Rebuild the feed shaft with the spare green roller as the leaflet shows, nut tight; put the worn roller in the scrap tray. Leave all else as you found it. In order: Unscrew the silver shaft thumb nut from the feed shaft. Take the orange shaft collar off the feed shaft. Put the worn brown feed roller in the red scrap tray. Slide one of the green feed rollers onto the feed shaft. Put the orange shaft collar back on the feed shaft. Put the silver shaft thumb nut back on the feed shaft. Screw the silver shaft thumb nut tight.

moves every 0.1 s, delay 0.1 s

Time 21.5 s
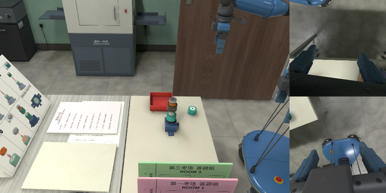C537 R589631520500600500517500599094e666585538 L614631402500600500483500401094e682596437

hold
B501502500
B505505498
B510511496
B515517495
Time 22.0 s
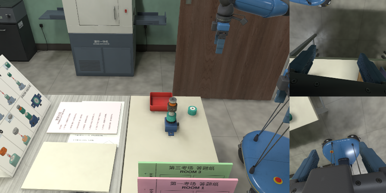C537 R588631519500600500517500599094e665585537 L612630402500600500483500401094e681596436

B520522493
B524526491
B527530490
B530533489
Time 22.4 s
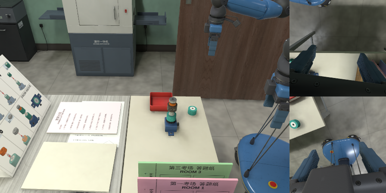C537 R577631513500600500519500598094e656585531 L599631396500600500481500402094e670596429

B533535488
B535537488
B536539487
B536540487
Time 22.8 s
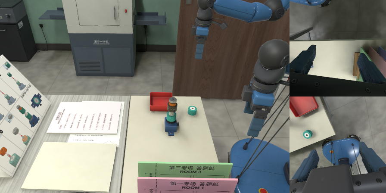C537 R561631506500600500523500597094e641585520 L579631387500600500477500403094e651596419

B536539487
B535538488
B533536488
B530533489
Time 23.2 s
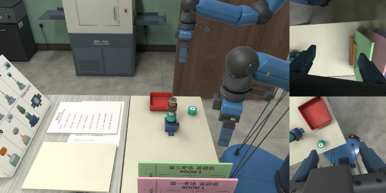C537 R543631497500600500527500596094e623585509 L556631378500600500473500404094e629596407

B527530490
B524526491
B520522493
B515517495
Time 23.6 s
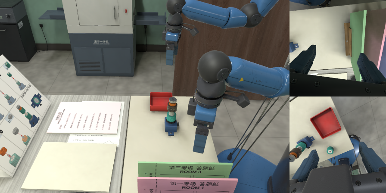C537 R528631492500600500530500595094e607585500 L537631372500600500470500405094e610596398

B510512496
B506506498
hold
hold
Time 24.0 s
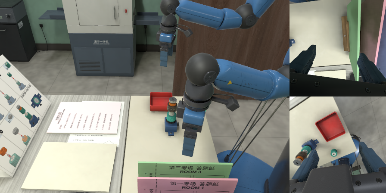C537 R525631490500600500531500595094e604585498 L533631371500600500469500405094e605596396

hold
hold
hold
hold
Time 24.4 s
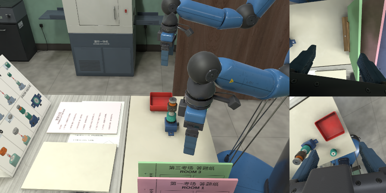C537 R525631491500600500531500595094e604585498 L534631371500600500469500405094e605596396

R506506501 L499502510500501500460
R514513504 L499503523
R521520506 L499505535500501500500
R524524507 L498507543500502500500
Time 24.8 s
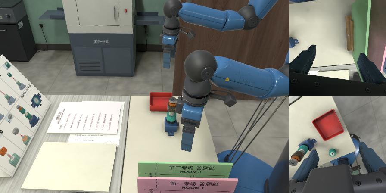C537 R529635491500600500531500595094e607587498 L533632378500600500469500405094e606596397

R525525507 L497509547500503500500
R522523506 L496509549501503500500
R516519504 L496510551501503500500
R509514502 L496510551501503500500
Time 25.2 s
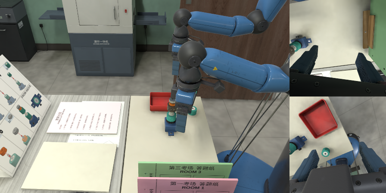C537 R540646494500600500531500595094e619592500 L531637402500600499464499407071e609596399

R503507501 L496509551
R501502500 L496509551501502501500
L496509551501503500500
L496509551501503500500
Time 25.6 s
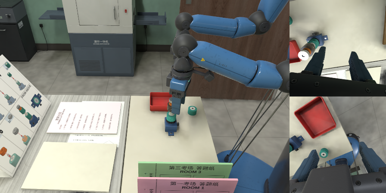C537 R541648495500600500531500595094e620592500 L530640421500600499461499408054e607596401

L496508547501503500500
L497508541
R500500500 L497508530501501500500
L498508518
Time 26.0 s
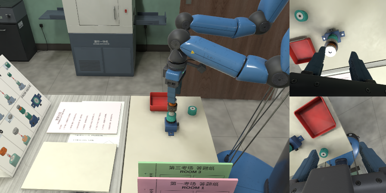C537 R541648495500600500531500595094e620592500 L529644440500600499458500409054e601595406

L499504508
L500501502
L500500500500501501500
hold
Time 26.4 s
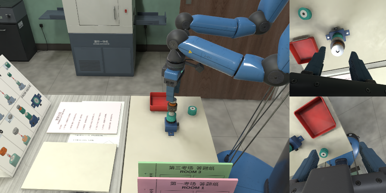C537 R541648495500600500531500595094e620592500 L528646443500600500458500409054e599595408

L500499500500500500500
L500500499
L501506500
L502513500
L501514500
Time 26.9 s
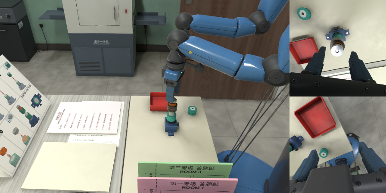C537 R541648495500600500531500595094e620592500 L528648444500600500457500410054e600595407

L501512499
hold
L500502500
hold
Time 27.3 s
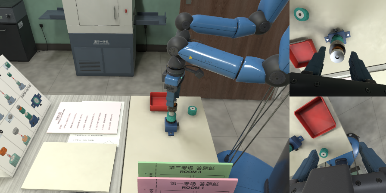C537 R541648495500600500531500595094e620592500 L529652443500600500457500410054e600595407

L500500500500500500460
L501499500500500500460
L501499500500500500460
hold
L500500500500500500460
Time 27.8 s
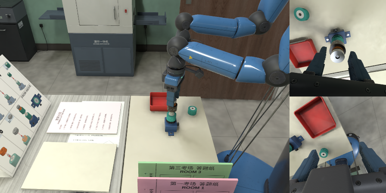C537 R541648495500600500531500595094e620592500 L529652443500600500457500410036e600595407

L500500500500500500465
hold
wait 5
L500500500500477500500
L499500500500454500500
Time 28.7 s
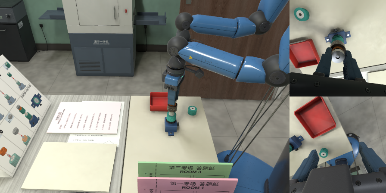C537 R541648495500600500531500595094e620592500 L529652444500600500461500408029e600595407

L500500500500447500500
L500500499500446500500
L500500499500445500500
L500500499500445500500
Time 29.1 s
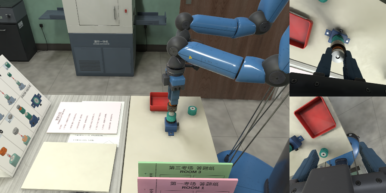C537 R541648495500600500531500595094e620592500 L529652444500600500530500404028e600595407

L500500499500446500500
L500500499500446500500
L500500499500446500500
L500500499500446500500
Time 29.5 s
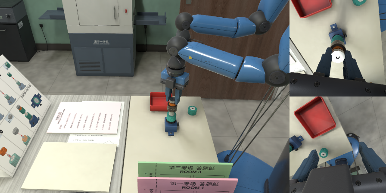C537 R541648495500600500531500595094e620592500 L529652444500600500594500467028e600595407

L500500499500446500500
L500500499499445500500
L500500499499445500500
L500500499500450500500
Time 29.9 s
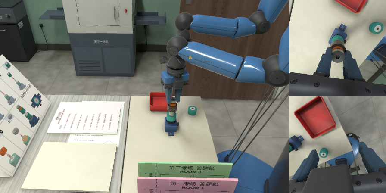C537 R541648495500600500531500595094e620592500 L529652444500600500588500547028e600595407

L500500499500469500500
hold
hold
hold
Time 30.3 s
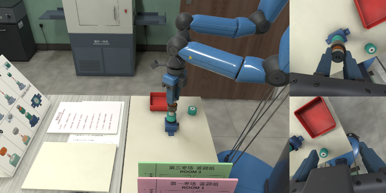C537 R541648495500600500531500595094e620592500 L529652444500600500565500576028e600595407

L500500499500500500510
hold
hold
hold
L500499500500513500500
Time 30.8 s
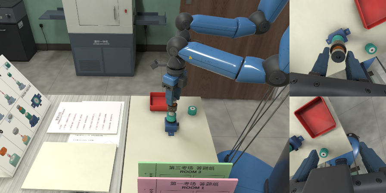C537 R541648495500600500531500595094e620592500 L529652443500600500564500577038e600595407

L500499501500535500500
L500500501500549500500
L501500500500554500500
L500500500500554500500
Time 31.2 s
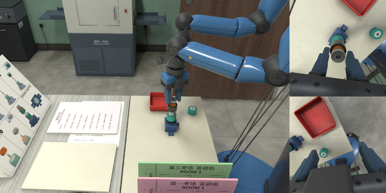C537 R541648495500600500531500595094e620592500 L529652443500600500598500521038e600595407

L500500500500554500500
L500499500500555500500
L500499500500555500500
L500500500500554500500
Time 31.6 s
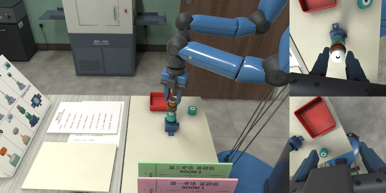C537 R541648495500600500531500595094e620592500 L528652443500600500587500451038e600595407

L500500500500554500500
L501500500500555500500
L501500500500555500500
L500500500500554500500
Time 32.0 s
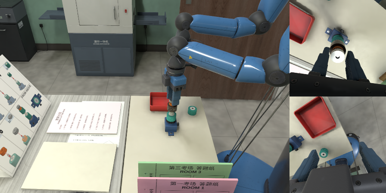C537 R541648495500600500531500595094e620592500 L529652443500600500512500401038e600595407

L500499500500554500500
L500499500500555500500
L500500500500555500500
L500500500500554500500
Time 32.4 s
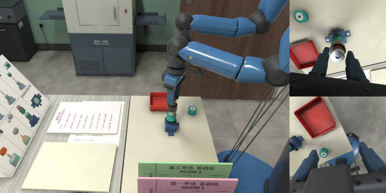C537 R541648495500600500531500595094e620592500 L529652444500600500443500418038e600595407

L500500500500554500500
L500500500500554500500
L500500500500555500500
L500499500500555500500
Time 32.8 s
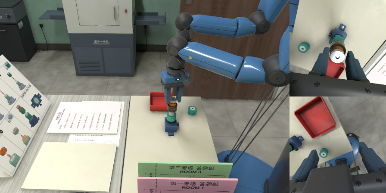C537 R541648495500600500531500595094e620592500 L528652444500600500400500497038e600595407

L500499500500554500500
L500500500500554500500
L501500499500554500500
L501499500500555500500
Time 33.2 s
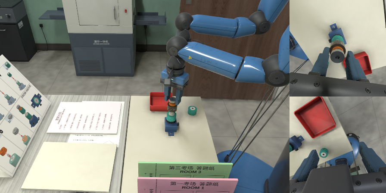C537 R541648495500600500531500595094e620592500 L528652443500600500423500564038e600595407

L500500500500555500500
L500500500500554501500
L500500500500554500500
L500500500500542500500
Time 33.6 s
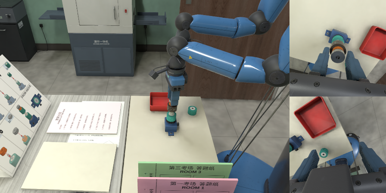C537 R541648495500600500531500595094e620592500 L529652443500600500495500600038e600595407

L500499500500520500500
hold
hold
L500500500500500500462
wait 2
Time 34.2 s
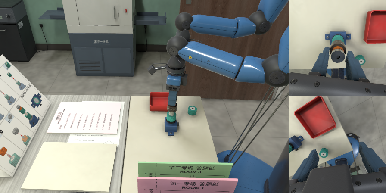C537 R541648495500600500531500595094e620592500 L529652443500600500523500597038e600595407

hold
hold
hold
L500500499500487500500
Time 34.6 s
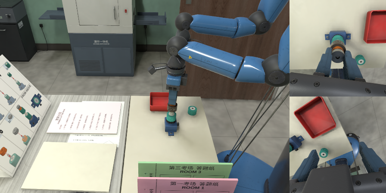C537 R541648495500600500531500595094e620592500 L529652444500600500523500597028e600595407

L500500499500465500500
L500500499500451500500
L500500500500446500500
L500500500500445500500
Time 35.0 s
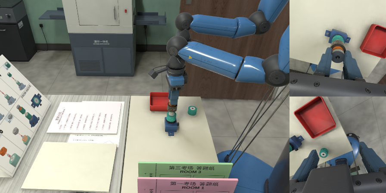C537 R541648495500600500531500595094e620592500 L529652444500600500479500598028e600595407

L500500500500446500500
L500500500500446500500
L500500500500445500500
L500500500500445500500
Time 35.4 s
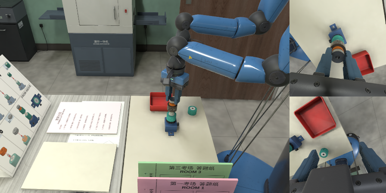C537 R541648495500600500531500595094e620592500 L529652443500600500414500551028e600595407

L500499500500446500500
L500499500500446500500
L500499500500445500500
L500499500500445500500
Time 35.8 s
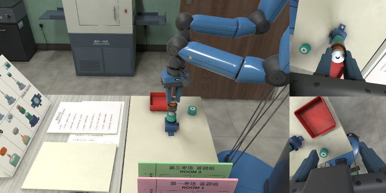C537 R541648495500600500531500595094e620592500 L529652443500600500408500461028e600595407

L500499500500445500500
L500499500500446500500
L500499500500446500500
L500499500500445500500
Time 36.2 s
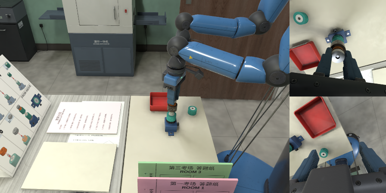C537 R541648495500600500531500595094e620592500 L529652444500600500458500409028e600595407

L500499499500445500500
L500499499500445500500
L500499499500446500500
L500499499500446500500
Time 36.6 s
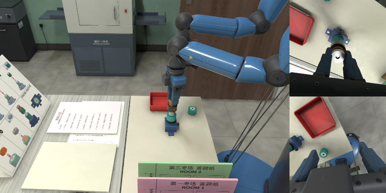C537 R541648495500600500531500595094e620592500 L529652444500600500539500408028e600595407

L500499499500445500500
L500499499500445500500
L500499499500446500500
L500499499500446500500
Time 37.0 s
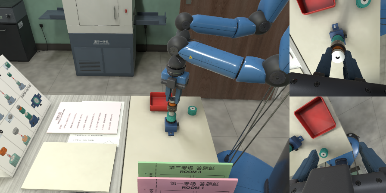C537 R541648495500600500531500595094e620592500 L529652444500600500597500476028e600595407

L500499499500445500500
L500499499500445500500
L500499499500445500500
L500499499500458500500
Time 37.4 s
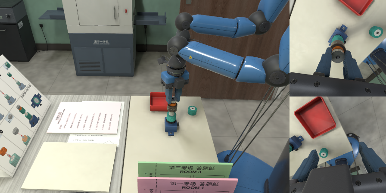C537 R541648495500600500531500595094e620592500 L529652444500600500588500547028e600595407

L500499499500480500500
hold
hold
L500499499500500500510
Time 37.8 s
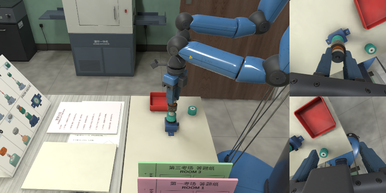C537 R541648495500600500531500595094e620592500 L529652444500600500564500577028e600595407

hold
hold
hold
L501500500500504499500
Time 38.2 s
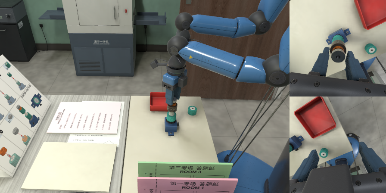C537 R541648495500600500531500595094e620592500 L528651443499600500564500577038e600595407

L501500500500523499500
L500500500500544500500
L500500500500553500500
L500500500500555500500
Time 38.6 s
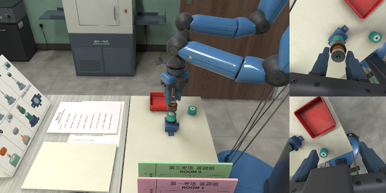C537 R541648495500600500531500595094e620592500 L528652443500600500595500532038e600595407

L500500500500555500500
L500500500500554500500
L501500500500554500500
L501499500500555500500
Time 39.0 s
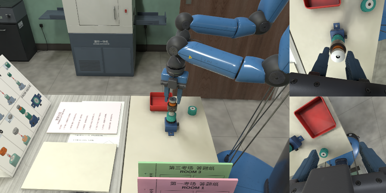C537 R541648495500600500531500595094e620592500 L528652443500600500592500461038e600595407

L500499500500555500500
L500500500500554500500
L500500500500554500500
L500500500500555500500
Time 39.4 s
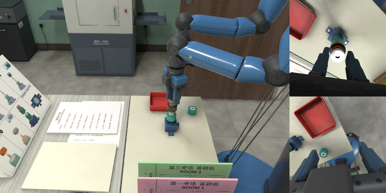C537 R541648495500600500531500595094e620592500 L529652443500600500523500403038e600595407

L500500500500554500500
L500500500500554500500
L500499500500555500500
L501499500500555500500
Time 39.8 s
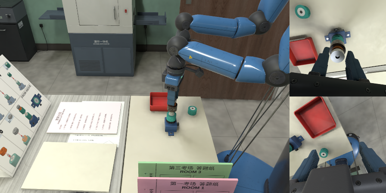C537 R541648495500600500531500595094e620592500 L528652443500600500452500412038e600595407

L501500500500554500500
L500500500500554500500
L500500500500555500500
L500500500500555500500
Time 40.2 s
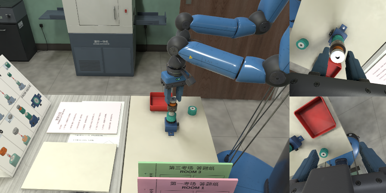C537 R541648495500600500531500595094e620592500 L529652443500600500403500476038e600595407

L500500500500554500500
L500499500500554500500
L500499500500555500500
L500500500500555500500
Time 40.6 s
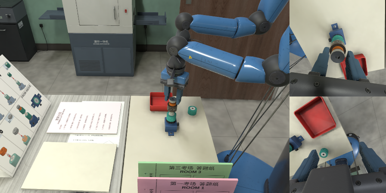C537 R541648495500600500531500595094e620592500 L529652443500600500417500556038e600595407

L500500500500554500500
L500499500500554501500
L500499500500554501500
L501500500500551500500
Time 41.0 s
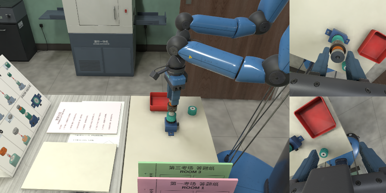C537 R541648495500600500531500595094e620592500 L528651443500600500495500600038e600595407

L501500500500532500500
L500500500500511500500
hold
L500500500500500500462
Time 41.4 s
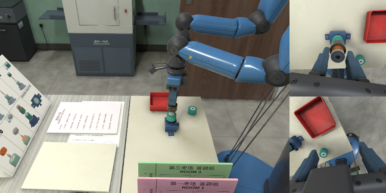C537 R541648495500600500531500595094e620592500 L529652444500600500524500597038e600595407

hold
hold
hold
hold
hold
